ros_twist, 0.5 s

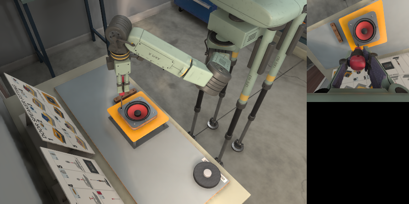R 735 -43 240, 2 -7 -100, 34 94 -6, 28. Base. Camera 1057 568 921, -40 -52 -75, -79 61 0

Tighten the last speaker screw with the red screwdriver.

twist: {linear: {x: -0.002, y: 0.001, z: 0.021}, angular: {x: -0.07, y: 0.07, z: 0.92}}
gripper: {position: 0.019}
cmd_vel: {linear: {x: 0.000, y: 0.000}, angular: {z: 0.000}}
